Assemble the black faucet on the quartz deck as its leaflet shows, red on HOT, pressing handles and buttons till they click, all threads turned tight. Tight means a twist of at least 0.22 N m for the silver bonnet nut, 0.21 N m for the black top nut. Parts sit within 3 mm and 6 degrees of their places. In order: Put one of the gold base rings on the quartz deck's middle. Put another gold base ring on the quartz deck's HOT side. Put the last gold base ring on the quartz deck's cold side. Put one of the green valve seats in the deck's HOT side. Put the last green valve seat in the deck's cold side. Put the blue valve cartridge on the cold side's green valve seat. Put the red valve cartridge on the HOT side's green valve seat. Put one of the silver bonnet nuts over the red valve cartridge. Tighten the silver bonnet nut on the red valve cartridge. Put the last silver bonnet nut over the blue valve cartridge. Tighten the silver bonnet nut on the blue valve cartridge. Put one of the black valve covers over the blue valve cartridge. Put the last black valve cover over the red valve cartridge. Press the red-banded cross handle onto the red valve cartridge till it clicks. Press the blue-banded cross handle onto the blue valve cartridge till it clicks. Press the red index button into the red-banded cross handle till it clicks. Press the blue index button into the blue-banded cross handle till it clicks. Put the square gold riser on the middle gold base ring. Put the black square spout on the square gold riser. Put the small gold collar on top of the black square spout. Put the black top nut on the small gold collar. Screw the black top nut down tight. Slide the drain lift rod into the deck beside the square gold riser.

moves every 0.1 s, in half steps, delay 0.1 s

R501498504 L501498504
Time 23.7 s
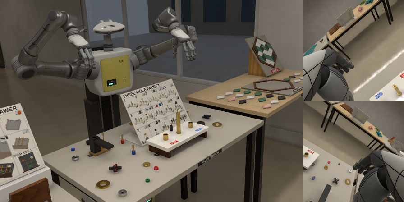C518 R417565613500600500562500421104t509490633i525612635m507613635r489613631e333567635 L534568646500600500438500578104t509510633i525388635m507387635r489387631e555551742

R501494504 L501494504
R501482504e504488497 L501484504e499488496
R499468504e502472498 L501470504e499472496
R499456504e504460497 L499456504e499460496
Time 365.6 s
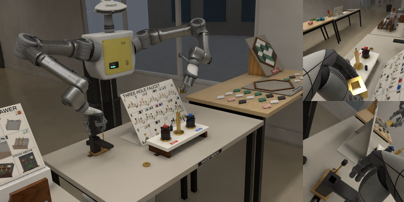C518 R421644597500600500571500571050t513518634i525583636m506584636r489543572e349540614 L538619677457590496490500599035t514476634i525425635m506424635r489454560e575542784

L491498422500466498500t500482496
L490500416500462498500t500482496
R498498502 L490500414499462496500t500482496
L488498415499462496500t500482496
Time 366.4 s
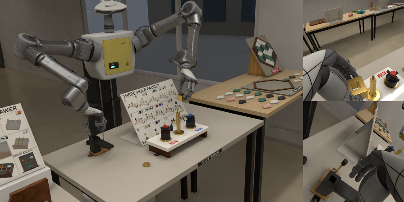C518 R421644597500600500571500571050t513518634i525583636m506584636r489543572e349540614 L534618640465590475441499581035t514476634i525425635m506424635r489454560e559515737

L492504463498482498500t500482496e480512453
L494506473498486498500t500482496e484514462
L495512483500490498500t500483496e494522473
L496520490t500483496e503530483
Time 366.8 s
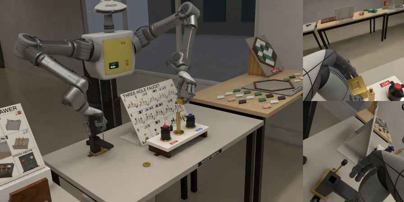C518 R421644597500600500571500571050t513518634i525583636m506584636r489543572e349539614 L533620631469591471431500573035t514476634i525425635m507424635r489454560e554516727

L498518498498498500500t500483496e506528489
Lt500482496e505516495
Lt500482496
Lt500483496
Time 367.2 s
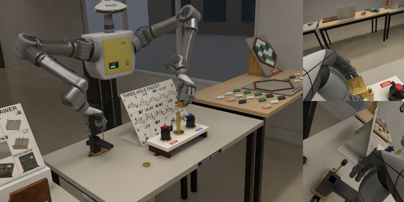C518 R422644597500600500571500571050t513518634i525583636m506584636r489543572e349539614 L532623630470591470430500571035t514476634i525425635m507424635r489454560e555520725

Lt500483496
Lt500483496
Lt500482496
R501496504 L503498504t500482496
Lt500483496
Lt500483496m500509497
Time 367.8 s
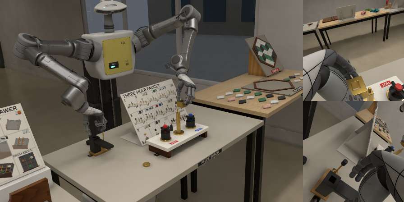C518 R421644597500600500571500571050t513518634i525583636m506584636r489543572e349539614 L532623630470591470430500571035t514476634i525425635m507424635r489454560e555520725

R501498504 Lt500483496
Lt500483496
L498498502t500482496
L489498496t500482496e499510492
L482498487t500482496e498518486
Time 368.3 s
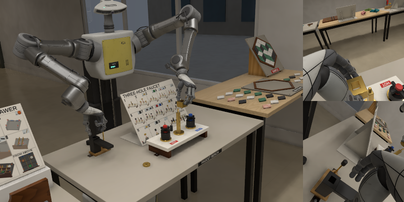C518 R422644597500600500571500571050t513518634i525583636m506584636r489543572e349539614 L532623630470591470430500571035t514476634i525425635m507424635r489454560e555520725

L477500483500498500500t500483496e497522482
L477500482t500483496e499524482
L482506487t500483496e499528482
L489512492t500482496e502530486
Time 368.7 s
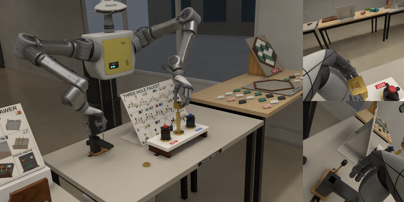C518 R421644597500600500571500571050t513518634i525583636m506584636r489543572e349539614 L527624626470591471429499571035t514476634i525425635m507424635r489454560e555524723

L493518497t500482496e507536491
L498522502t500482496e512538498
L500516502t500483496e510534498
L501510504t500483496e508526501
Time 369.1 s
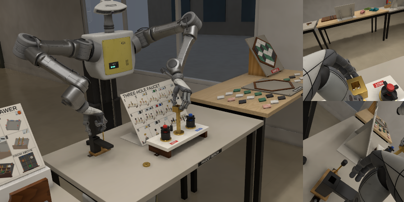C518 R422644597500600500571500571050t513518634i525583636m506584636r489543572e349539614 L526629625470591471429500571035t514476634i525425635m507424635r489454560e556530721

L499506504t500483496e509524503
L499504504t500482496e506522501
Lt500483496e504516499
L501500504t500483496
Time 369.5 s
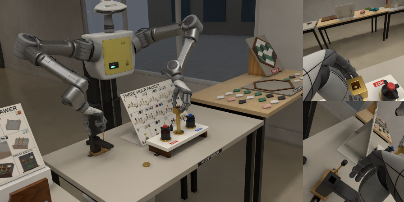C518 R421644597500600500571500571050t513518634i525583636m506584636r489543572e349539614 L526630624470591470429500571035t514476634i525425635m507424635r489454560e558534722

Lt500483496
Lt500483496
L498500502t500483496
L499516504t500483496e503530495
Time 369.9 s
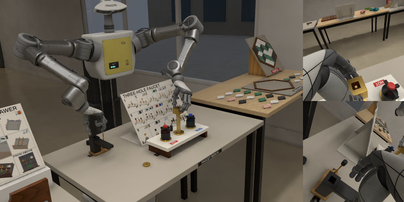C518 R422644597500600500571500571050t513518634i525583636m506584636r489543572e349539614 L526630624470591470429500571035t514476634i526425635m507424635r489454560e559535723

L499532504t500483496e510554498
L499540504t500483496e515566506
L499544504t500483496e511570502
L501546504t500483496e509564503
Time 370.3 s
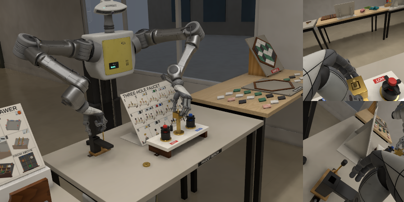C518 R422644597500600500571500571050t513518634i525583636m506584636r489543572e349540614 L526638624470591470429500571035t514476634i526425635m507424635r489454560e561544723

L499544504t500483496e499554494
L499544504t500483496
L499546504t500483496
L499546504t500483496
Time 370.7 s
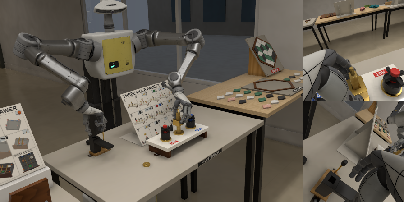C518 R421644597500600500571500571050t513518634i525583636m506584636r489543572e349539614 L526648624470591470429500571035t514476634i526425635m507424635r489454560e562555724

L499542504t500483496
L499530504t500483496e495528495
L501518504t500483496e495516493
L499508504t500483496
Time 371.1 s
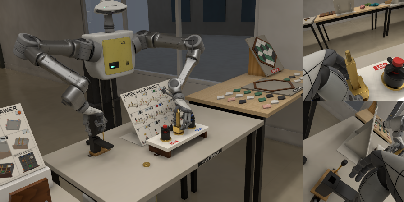C518 R422644597500600500571500571050t513518634i525583636m506584636r489543572e349539614 L526656624470591470429500571035t514476634i526425635m507424635r489454560e562564723

Lt500483496
Lt500483496
Lt500483496
R501500504 Lt500487497i499507498m500507498
R506516509 Lt500496499i500502499m500502499
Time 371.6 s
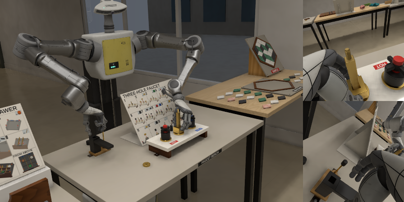C518 R422644597500600500571500571050t513518634i525583636m506584636r489543572e349539614 L526656624470591470429500571035t514476634i526425635m507424635r489454560e561565723

R513532516500502500500 Lt500501500i500499500m500499500
R513538516
R508536515 Lt500501500
R506530509e520512489 Lt500501500i500499500m500499500
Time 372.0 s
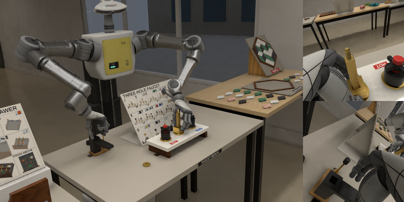C518 R424651600500600501571500570050t513518634i525583636m506584636r489543572e352542612 L526657625470591470429500571038t514477634i526423636m507422635r489454560e561565723

R501528506 Lt500503500i500497500m500497500
R501524504 Lt499504500i500496500m500496500
R499522504500502500500 L500494502t500503500
R500512502 L500478502t500501500i500498500r500502505
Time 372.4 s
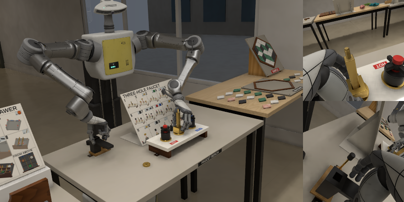C518 R424658600500600501571500570050t513518634i525583636m506584636r489543572e355545610 L526657625470591470429500571044t514480634i526419636m507419635r489454560e561565723

L503458506
L512444514502502498500m499500500r500500507e507442505
L523436527505504495500r500501506
L535426539509508490500r500501506
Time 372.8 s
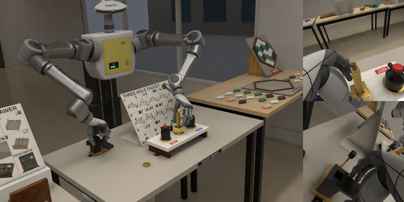C518 R424659600500600501572500569050t513518634i525583636m506584636r489543572e355546610 L528647626471591471430500571046t513480634i526418636m507418635r489455566e563558724

L547422551510510488500
R501496504 L557434564512514488500e507404545
L566452572514516486500e506414552
L571472578514516484500e507436554
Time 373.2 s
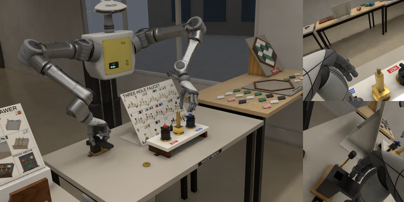C518 R424659600500600501572500569050t513518634i525583636m506584636r489543572e355546610 L539633638477595480436501577046t514480634i526418636m507418635r489456571e566538733

L572486579516516483500e514466561
L574496581516516483500e522492571
L574504581513516482500e522504571
L569514578511516482500e519512564
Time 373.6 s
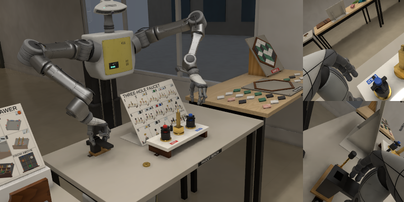C518 R424659600500600501572500569050t513517634i525583636m506584636r489543572e355546610 L555631655488599492446500584046t514480634i526418636m507418635r489456571e569530748

L562522569512514484500e518524558
L545526553508510487500
L530522536505506491500
L515512518
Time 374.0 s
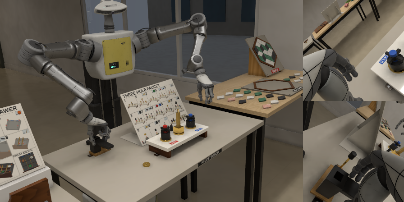C518 R424659600500600501572500569050t513517634i525583636m506584636r489543572e355547610 L568636668499600499454500589046t514480634i526418636m507418635r489456571e573534762

L503504508
hold
hold
Rt501504500i500496500m500496500
Rt501505500i500495500m500495500
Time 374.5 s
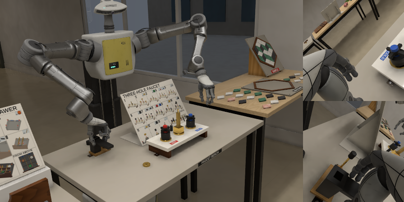C518 R424659600500600501572500569050t513517634i525583636m506584636r489543572e355547610 L569637670500600500455500589046t514480634i526418636m507418635r489456571e574535764

Rt501505500i500495500m500495500
Rt501504500i500495500m500495500
Rt501504500i500495500m500495500
Rt501504500i500495500m500495500
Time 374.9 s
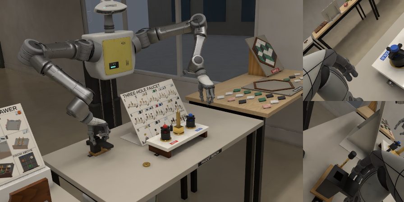C518 R424659600500600501572500569039t514523634i525577636m506578636r489543572e355547610 L569637670500600500455500589046t514480634i526418636m507418635r489456571e574535764

Rt501504500i500499500m500498500
Rt500499500i500498500
Rt501515497i499491498m500492497r500500498
Rt503530490i498483495m500484494r500500497
Rt505541483i498478492m499479491r500500497
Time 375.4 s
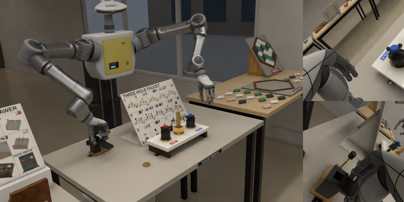C518 R424659600500600501572500569032t515526634i525574636m506574635r489543571e355547610 L569637670500600500455500589046t514480634i526418636m507418635r489456571e574535764

Rt504540484r500500497
R498488502t504540483i498478492m499479491r500500497
R498472502t504540483r500500497
R500460502t504540483i497478493r500500497
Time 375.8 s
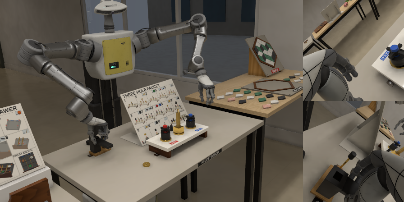C518 R424658600500600501572500569029t515528634i526573635m506573635r489543567e355546610 L569637669500600500455500589046t514480634i526418636m507418635r489456571e574535764

R500454502t504540483r500501497
R500454502t504540483r500501497
R503456504t504540483r500501497e499478504
R502456502t504540483
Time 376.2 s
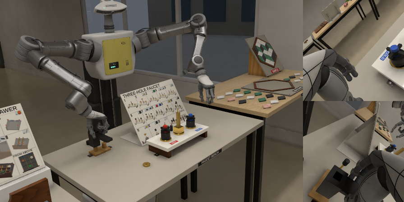C518 R424649600500600500572500569030t515528634i526573636m506573635r489544563e351542612 L569637670500600500455500589046t514480634i526418636m507418635r489456571e574535764

R504454501t504540483r500501498
R509448505t504540483
R521438507t504540483r500502499
R534426507t504540483
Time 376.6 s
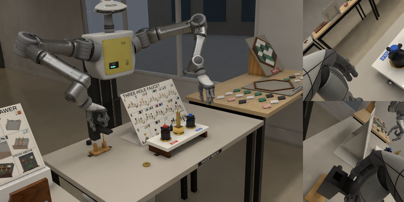C518 R426639600500600500572500569030t515528634i526573636m506573635r489545561e349538614 L569637669500600500455500589046t514480634i526418636m507418635r489456571e574535764

R546412509t504540483
R554404509t504540483e518470499
R560404510t504540483
R571414511t504540483
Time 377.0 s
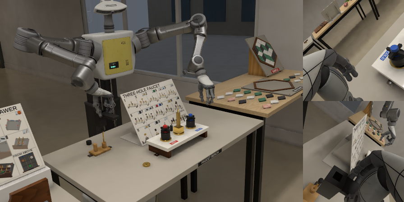C518 R436621601500600500572500569029t515528634i526573636m506573635r489547560e350532615 L569637670500600500455500589046t514480634i526418636m507418635r489456571e574535764

R581430513t504540483
R593450513t504540483
R602470514t504540483e587488472
R608484515t504540483e599492472
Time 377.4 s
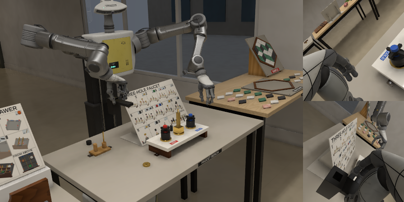C518 R455608603500600501572500570029t515528634i526573636m506573635r489547560e360528612 L569637670500600500455500589046t514480634i526418636m507418635r489456571e574535764

R610490516t504540483e601502473
R606494517t504540483e602504479
R606496515t504540483m500480492e603506485
R606496515t504540483e604512489
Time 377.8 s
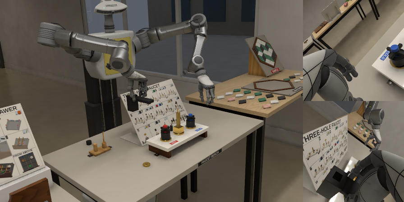C518 R479607606499600501572500570029t515528634i526573636m506573635r489547560e381527606 L569637670500600500455500589046t514480634i526418636m507418635r489456571e574535764

R606496515t504540483e607512495
R608496515t504540483e608514501
R608496515t504540483i496478492e608518507
R606498515t504540483e607522513
